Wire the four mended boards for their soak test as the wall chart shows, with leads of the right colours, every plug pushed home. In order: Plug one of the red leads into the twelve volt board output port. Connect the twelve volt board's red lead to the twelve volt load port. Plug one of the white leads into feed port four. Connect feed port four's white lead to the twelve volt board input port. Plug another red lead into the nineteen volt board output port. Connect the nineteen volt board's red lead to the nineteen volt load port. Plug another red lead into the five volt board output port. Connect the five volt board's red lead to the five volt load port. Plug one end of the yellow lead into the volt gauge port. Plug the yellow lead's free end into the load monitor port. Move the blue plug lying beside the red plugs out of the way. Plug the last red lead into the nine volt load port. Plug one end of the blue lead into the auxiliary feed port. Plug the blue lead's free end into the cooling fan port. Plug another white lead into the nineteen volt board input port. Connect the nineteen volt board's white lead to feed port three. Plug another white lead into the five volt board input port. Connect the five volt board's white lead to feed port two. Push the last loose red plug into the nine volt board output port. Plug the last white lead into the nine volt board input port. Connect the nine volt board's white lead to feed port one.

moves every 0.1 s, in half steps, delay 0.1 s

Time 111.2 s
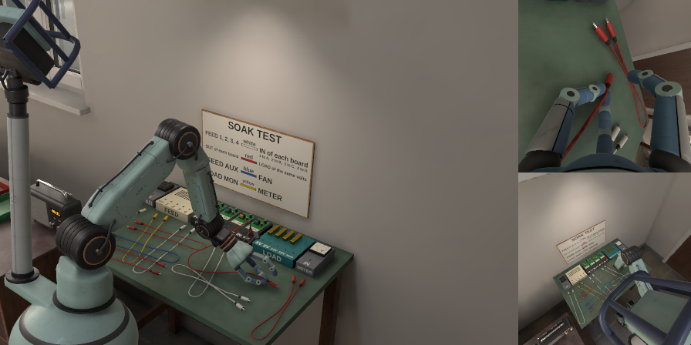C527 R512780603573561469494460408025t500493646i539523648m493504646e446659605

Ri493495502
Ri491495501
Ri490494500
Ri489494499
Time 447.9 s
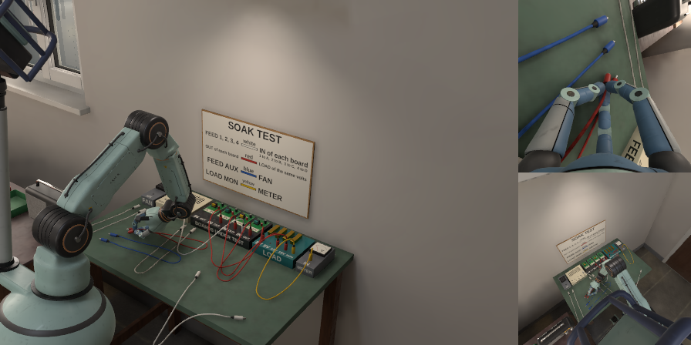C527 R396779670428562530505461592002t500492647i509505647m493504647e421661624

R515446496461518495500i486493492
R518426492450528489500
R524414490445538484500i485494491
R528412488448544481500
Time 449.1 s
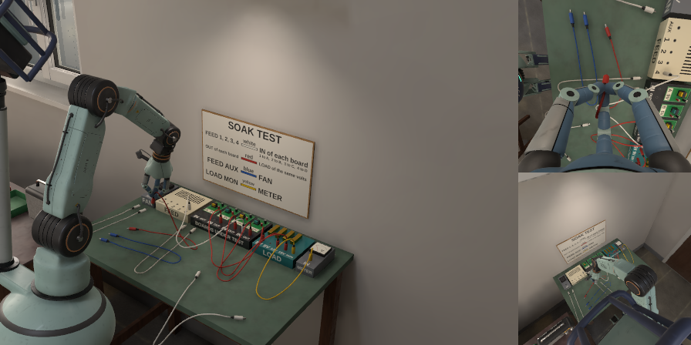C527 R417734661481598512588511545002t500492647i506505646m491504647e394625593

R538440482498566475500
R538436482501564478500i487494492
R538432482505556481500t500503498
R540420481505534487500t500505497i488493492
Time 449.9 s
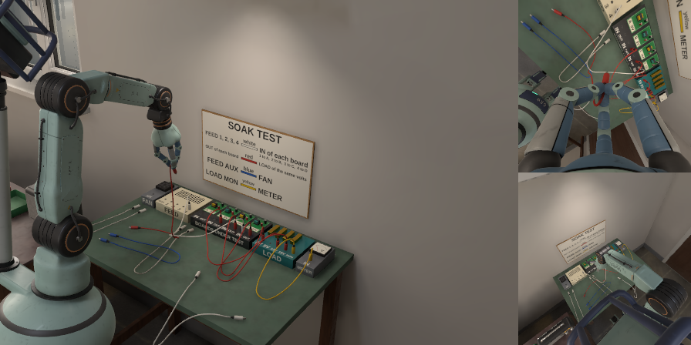C527 R434700653513597520599489488001t500492646i505504646m490504647e381617571

R510392493513500490500t500508497i493491493
R506394493511500491500t500509496i494491494
R504394494511500491500t500510495i494491494
R505394496513500490500t500510494i495492495
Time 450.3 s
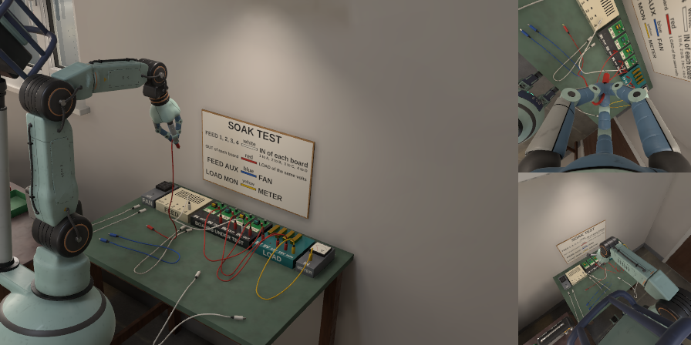C527 R436676652520594529598483487000t500493647i505503645m490505648e375616562

R505396496513500490500t500506496i495493495
R505394496513500490500t500503498i497495497
R505396496513500490500t500502499i499499500
R505396496513500490500t500502499i500500501
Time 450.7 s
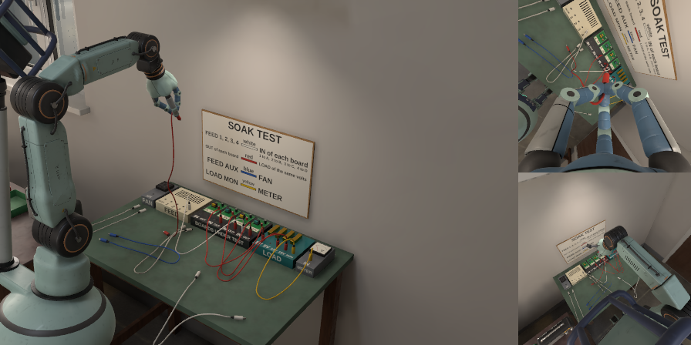C527 R437653651527588538596477485000t500492646i505502645m490505648e372616558

R505394496513500490500i500501501
R505396496513500490500
R507394495515500489500i500502501
R507396495513500490500
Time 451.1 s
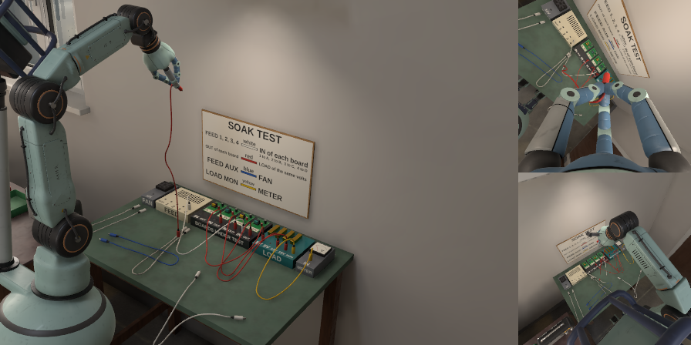C527 R438629650534582547594471482001t500492646i505503645m490505648e371616558

R505400496510500493500
R506414498507500495500
R504432500i499501500
R503464501
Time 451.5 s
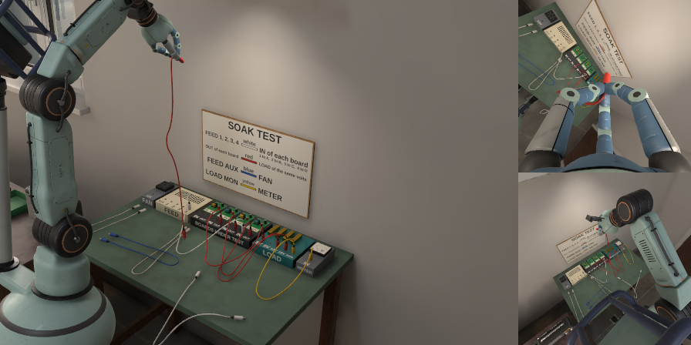C527 R440608649537577552593468481001t500493646i506504646m490506648e375616563

Ri499500499
Ri499499499
hold
R500500500
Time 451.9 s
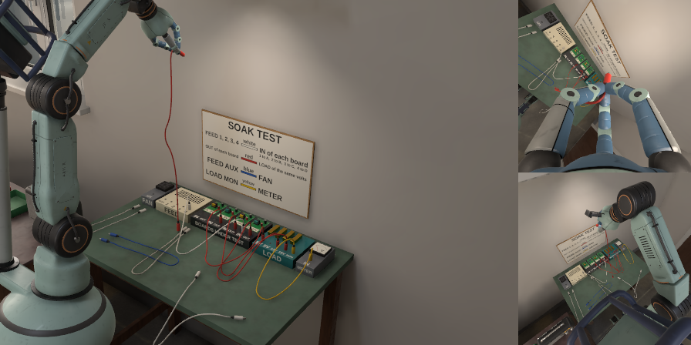C527 R440606650537576552593468480002t500492646i506504646m490506648e377617566

hold
hold
hold
hold
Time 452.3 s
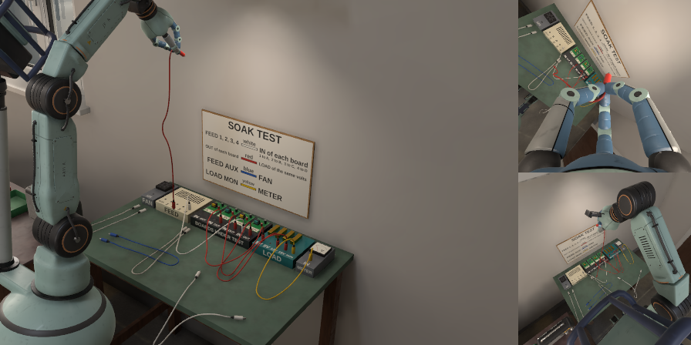C527 R440606650537576552593468480002t500493646i506504646m490505648e377617566

hold
hold
hold
hold
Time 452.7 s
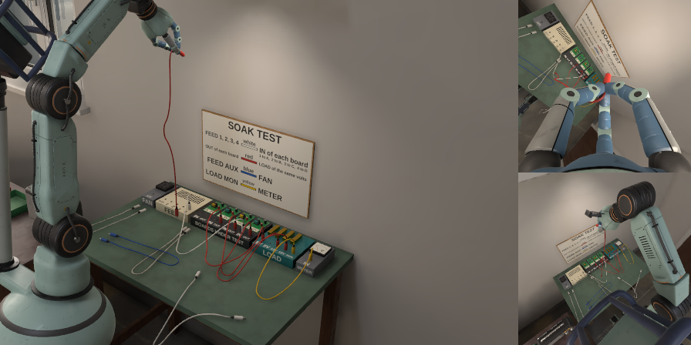C527 R440606650537576552593468480002t500493646i506504646m490505648e377617566

hold
hold
hold
hold
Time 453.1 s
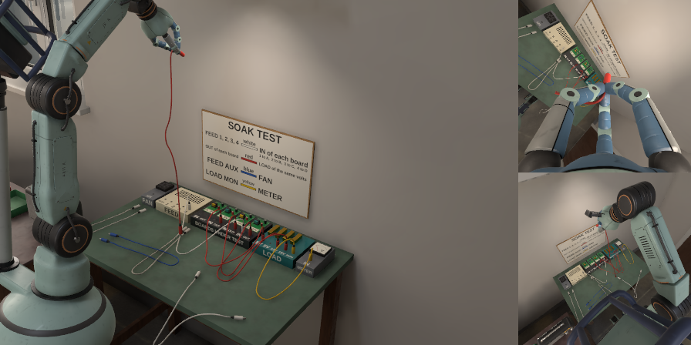C527 R440606650537576552593468480002t500493646i506504646m490505648e377617566

hold
hold
hold
hold
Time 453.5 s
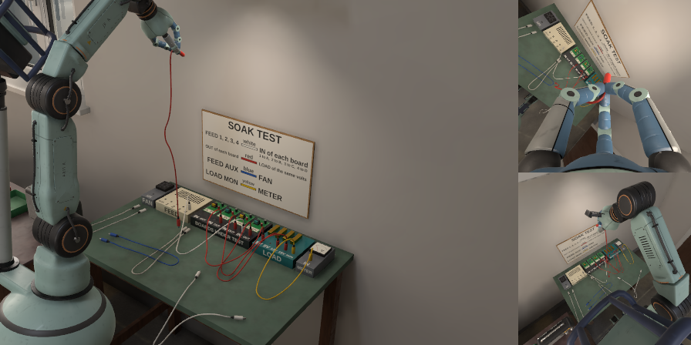C527 R440606650537576552593468480002t500493646i506504646m490505648e377617566

hold
hold
hold
hold
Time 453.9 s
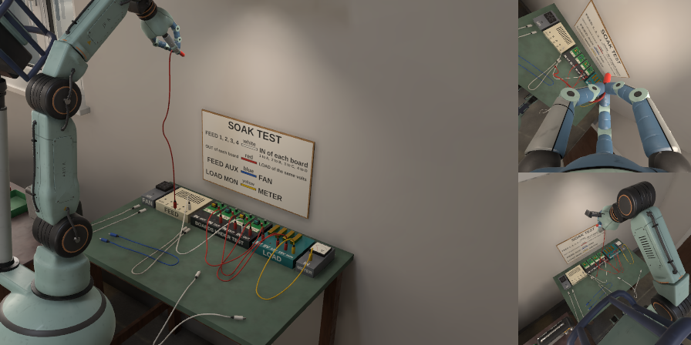C527 R440606650537576552593468480002t500493646i506504646m490505648e377617566

hold
hold
hold
hold
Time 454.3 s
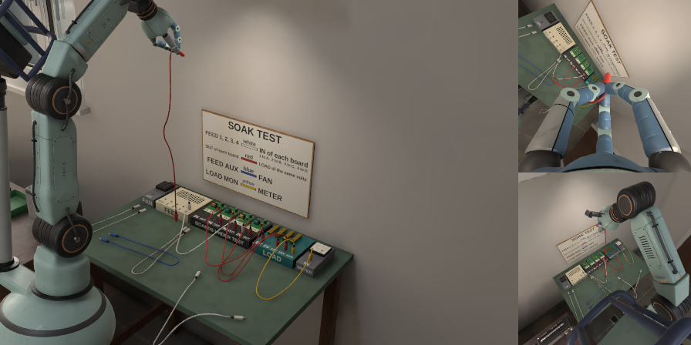C527 R440606650537576552593468480002t500493646i506504646m490505648e377617566

hold
hold
hold
hold
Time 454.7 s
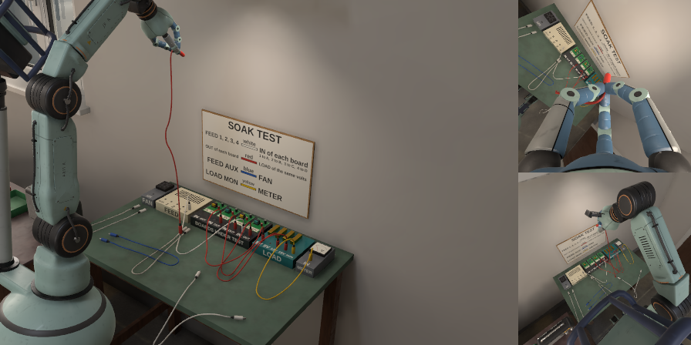C527 R440606650537576552593468480002t500493646i506504646m490505648e377617566

hold
hold
hold
hold
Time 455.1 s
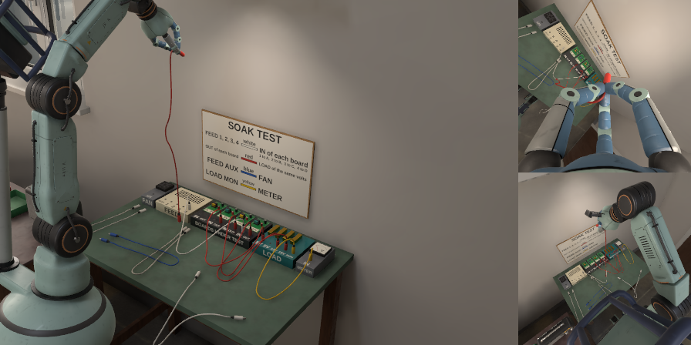C527 R440606650537576552593468480002t500493646i506504646m490505648e377617566

hold
hold
hold
hold
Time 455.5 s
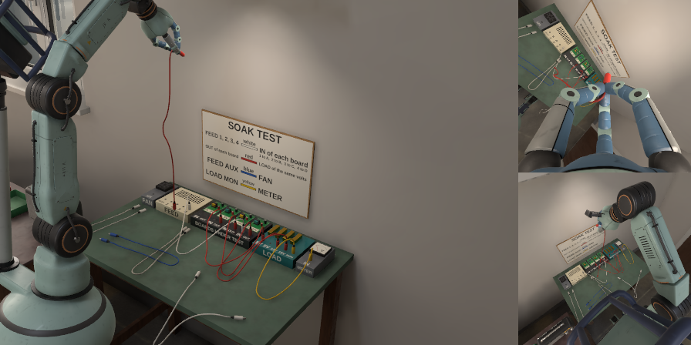C527 R440606650537576552593468480002t500493646i506504646m490505648e377617566

hold
hold
hold
hold
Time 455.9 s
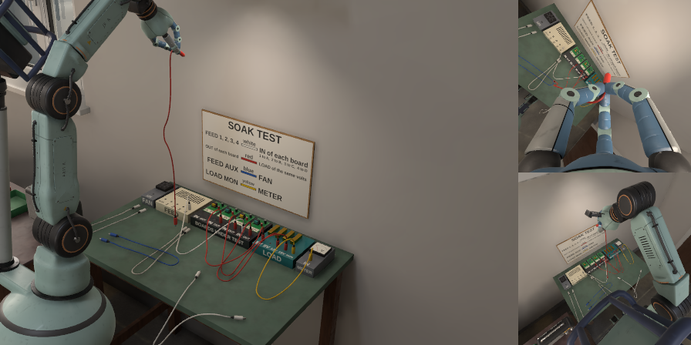C527 R440606650537576552593468480002t500493646i506504646m490505648e377617566

hold
hold
hold
hold
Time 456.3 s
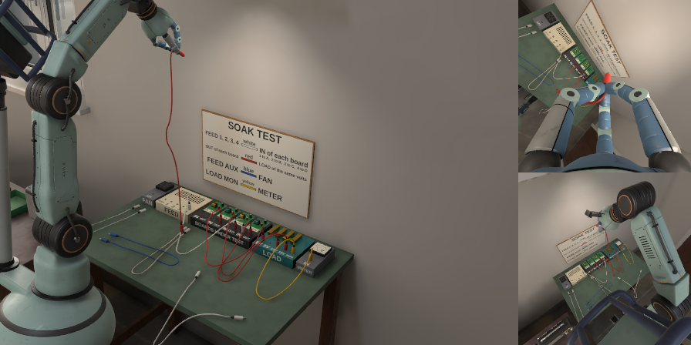C527 R440606650537576552593468480002t500493646i506504646m490505648e377617566

hold
hold
hold
hold
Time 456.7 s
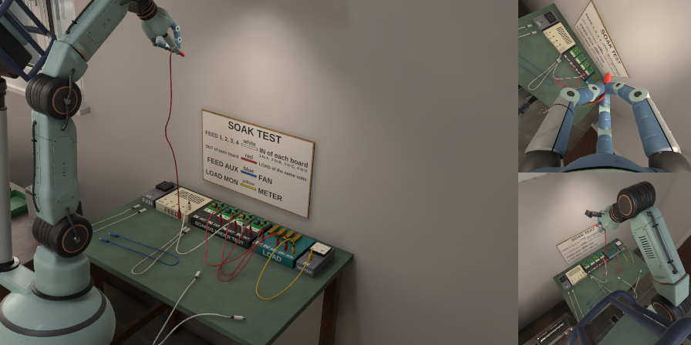C527 R440606650537576552593468480002t500493646i506504646m490505648e377617566

hold
hold
hold
hold
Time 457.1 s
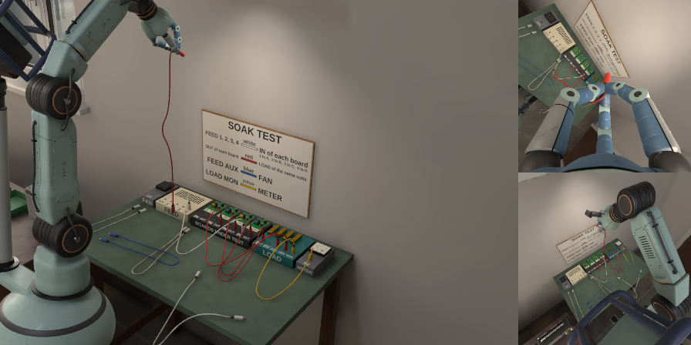C527 R440606650537576552593468480002t500493646i506504646m490505648e377617566

hold
hold
hold
R527506471499510503500
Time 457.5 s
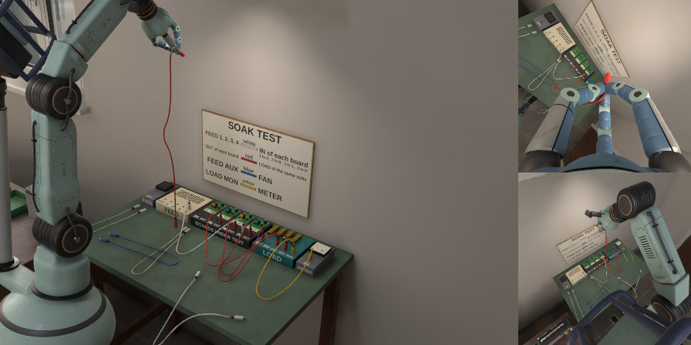C527 R440606650537576552593468480002t500493646i506504646m490505648e377617566

R553516440498520505500
R562518427495524504500
R562518427495526504500
R562520432495526504500
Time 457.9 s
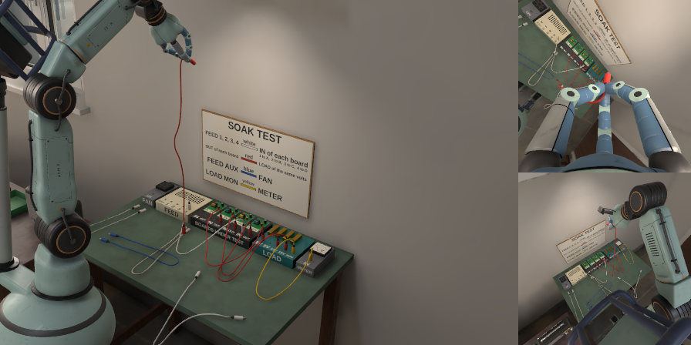C527 R451609637542579546590471468002t500493646i506504646m490505648e375617566

R563520429495526504500
R563518429495524504500
R563518429495524504500
R563520429495524504500
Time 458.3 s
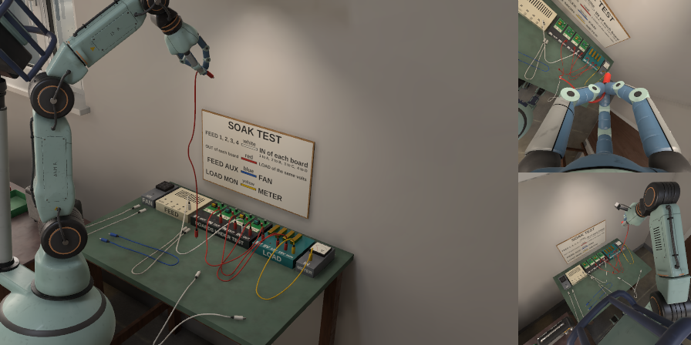C527 R464613621546581536584473453002t500493646i506504646m490505648e375617568

R563520429495524504500
R562520432495526504500
R562518432495526504500
R563520429495524504500
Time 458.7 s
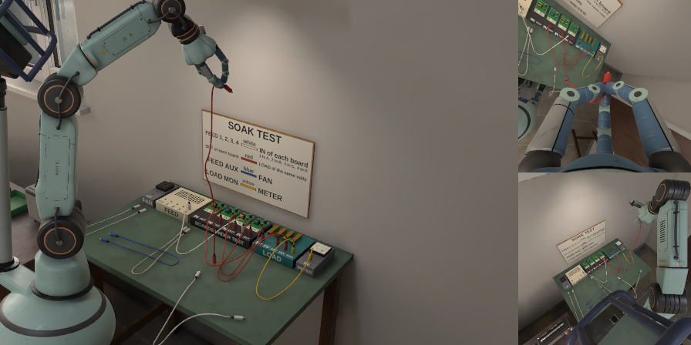C527 R478617606548584525575475439002t500493646i506504646m490505648e380617571

R563520429495524504500
R564518431495524504500i498498499
R559518435494522502500i497498499
R535512461496514502500
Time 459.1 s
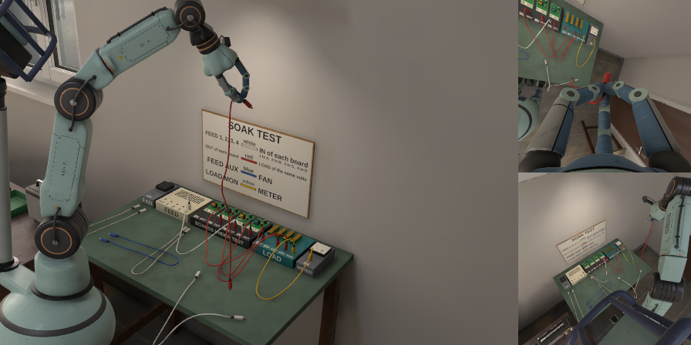C527 R492622590548586514564476427001t500493646i506504646m490505648e391619571

hold
Ri497498498
Ri496497498
Ri495497497
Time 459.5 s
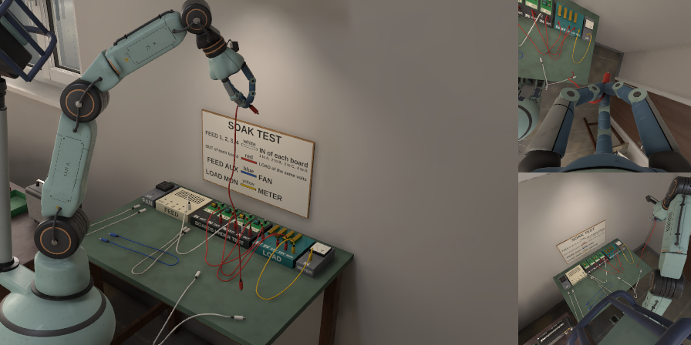C527 R495623587548587511561475425001t500493646i506503646m490505648e395620571

R502502499
R502526499498500505500i495497496
R504556500497498512500i494496496
R514580498497498519500
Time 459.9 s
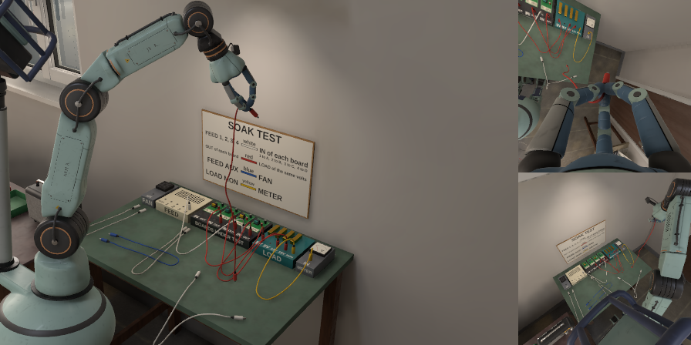C527 R495627586546588510562476425001t500493646i506503645m490505648e395620571

R530592494496498521500
R550592489496498517500i493496496
R566586487497498512500
R574578485495498509500i493495495
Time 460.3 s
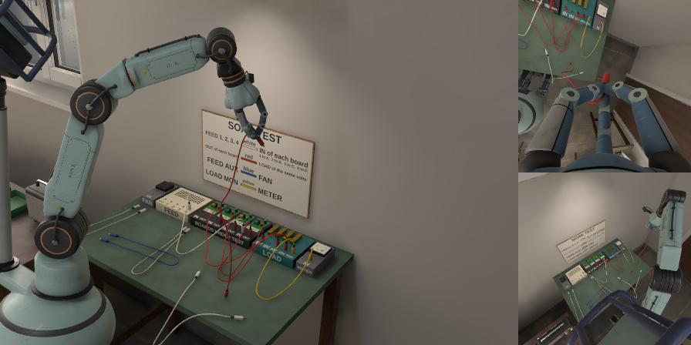C527 R503646585533594509566483427001t500493646i506503645m490505648e401621571

R579574486495498504500
R572578491496498506500i492495495
R562588497495496509500
R547594508496492511500
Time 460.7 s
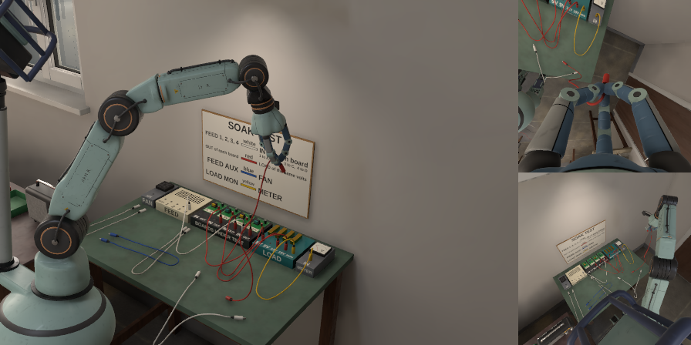C527 R519664582527596506568485429000t500493646i505503645m490505648e417628571

R531600517497492512500i493495496
R516602526496490515500
R503602532496488515500i493496496
R487598540496486515500
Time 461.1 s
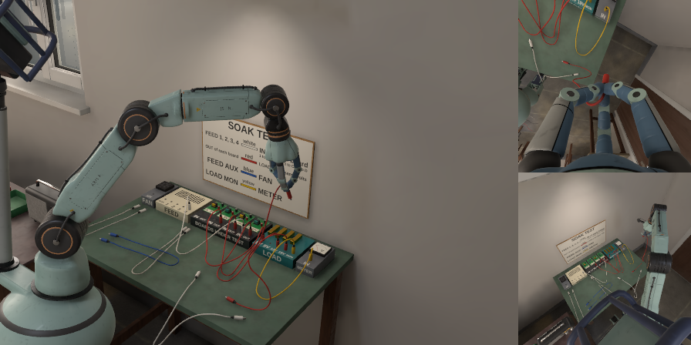C527 R524686586516599504575490434000t500492646i505503645m490505648e428635573

R472590547496484517500i494496496
R460584554496482517500i494497496
R453576557496482517500
R447572560496480515500i495497496
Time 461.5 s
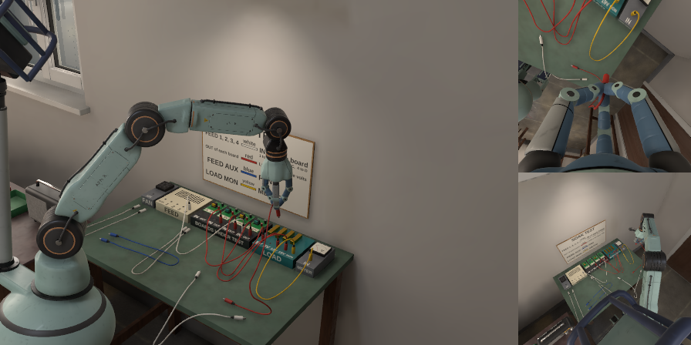C527 R517706597504600502583498444000t500492646i505503645m490505648e430638578

R445570560496480515500
R447572564497478514500
R454568565497478512500i495497497
R464568574498476510500
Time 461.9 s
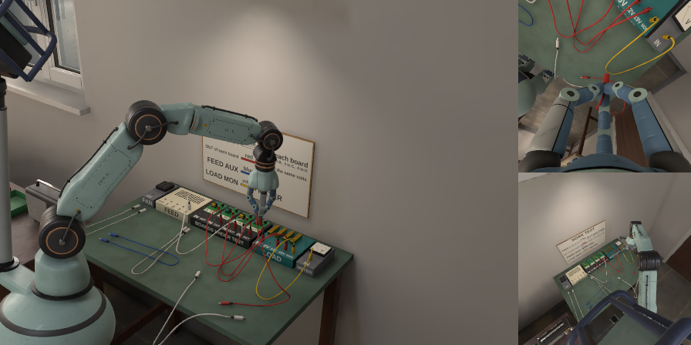C527 R505722611493600499591506458001t500492646i505503645m490505648e429639585

R484564583500476504500
R508556586501478497500
R531546587505480491500
R544544588508482488500i494498498
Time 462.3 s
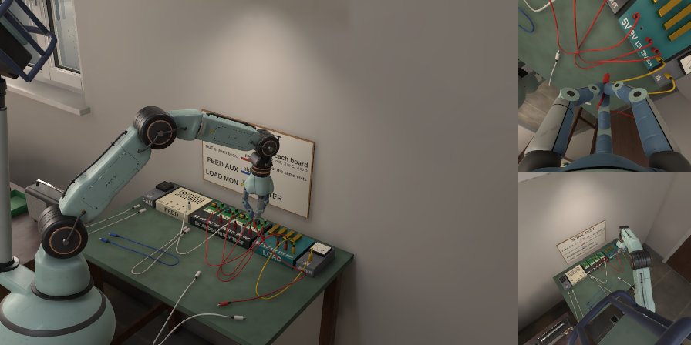C527 R504735629492600496596507475001t500492646i505503645m490505648e433647594

R551546583508482488500
R549558568506484489500
R541576554503488492500i495498498
R525578533502492495500i496498498
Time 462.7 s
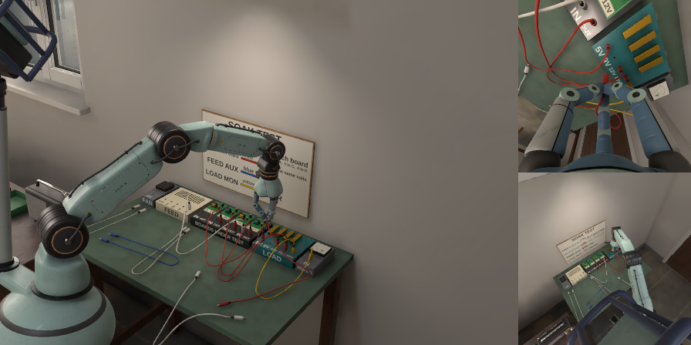C527 R514747645499600500599500487000t500492646i505503646m490505648e440661603

R512570512501494497500
R505542502i497499497
R502516499500500500500i498499497
Ri499500498
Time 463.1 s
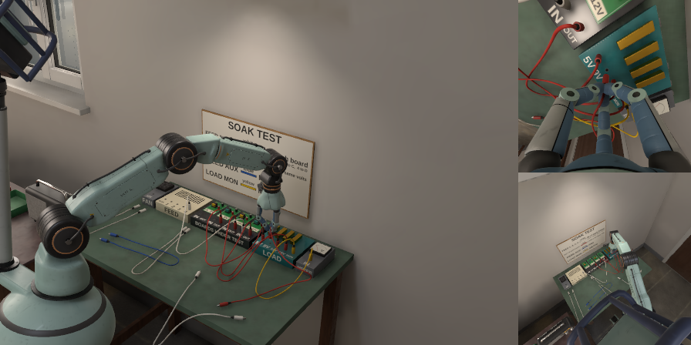C527 R517759648500600500600500491001t500492646i505503645m490505648e445671606

R500500500i499500500
Ri499500500
hold
hold
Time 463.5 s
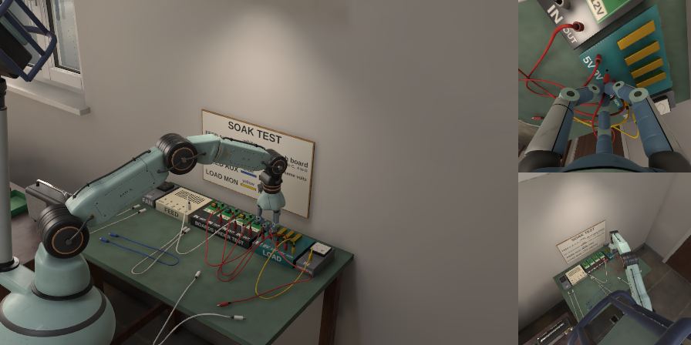C527 R517759648500600500600500491001t500492646i506504645m490505648e445672606

R497506503
R494512507
R496512506
R500508500
hold
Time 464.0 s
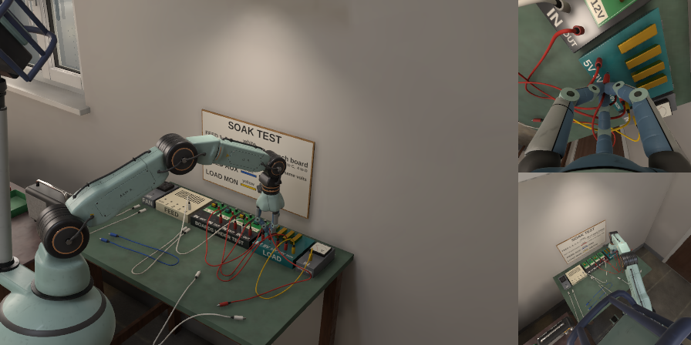C527 R516761649500600500600500491001t500492646i506504645m490505648e445672607

hold
hold
R502506499
R503512497
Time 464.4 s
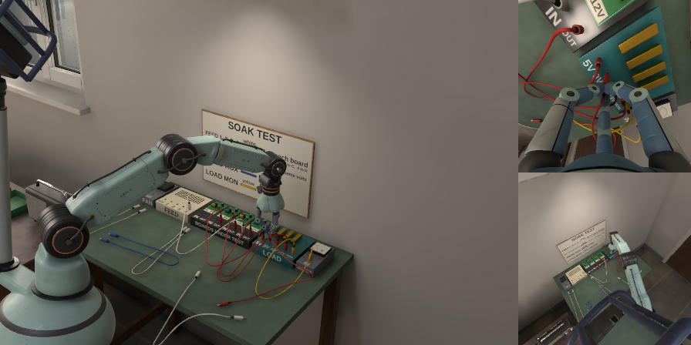C527 R516762649500600500600500491001t500492646i506504645m490505648e445672607

R503512497
R502508499
R500506500
hold
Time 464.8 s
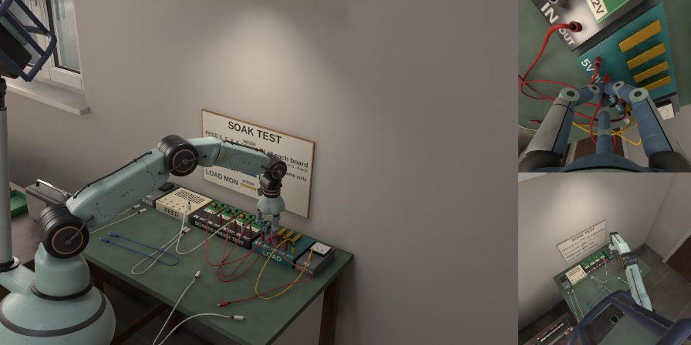C527 R516764648500600500600500491001t500493646i506504645m490505648e445673607

R500504504
R501504508i498499501
R504506509
R504506509m509496495
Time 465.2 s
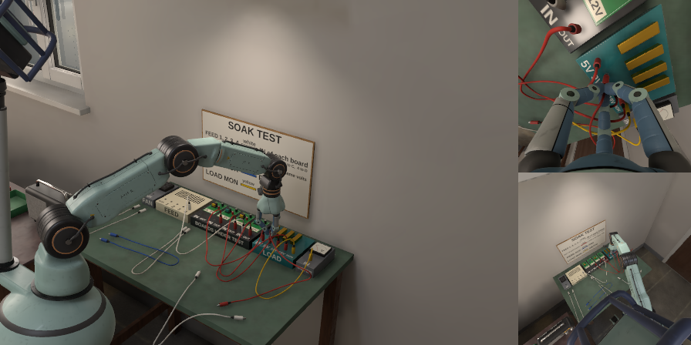C527 R517764649500600500600500491001t500492646i505503646m490505648e445674607

R501506508i499499500m512495493
Rt500503498i499500499m515494491
Rt500504498m515495492
Rt500506497i499500498m516496491
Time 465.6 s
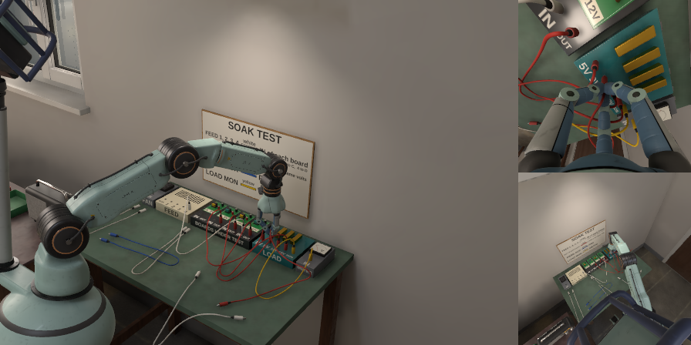C527 R517764650501600500600499491000t500492646i506503646m491505647e446676608

R500504500t500507497
R500506500t500507497i498500498
R500510500
R499514498
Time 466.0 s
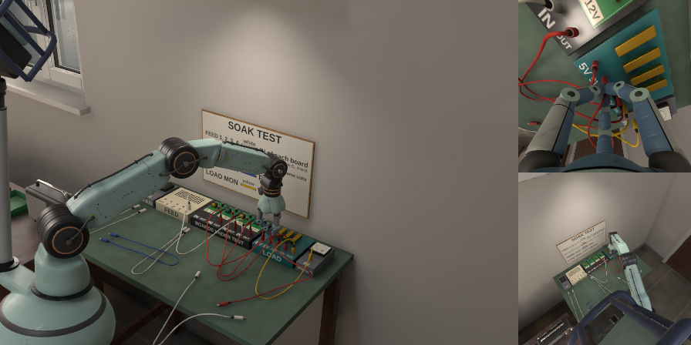C527 R517764650501600500600499491000t500494646i506504645m491506647e446676608

R499516498
R500516500
R501516502
R501518502t500498501i498497501m507494497
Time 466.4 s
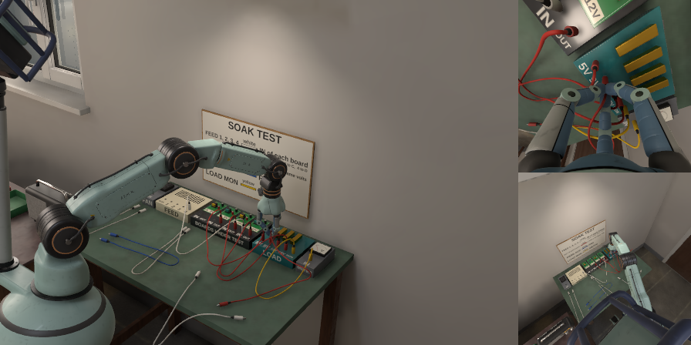C527 R517765650501600500600499491000t500495645i506505645m491507647e446676608

R498518501t500497501i496494500m508492496
R498518501t500497501i495493499m508491496
R499520503i495494499m509492496
R501518502t500502500m511493494
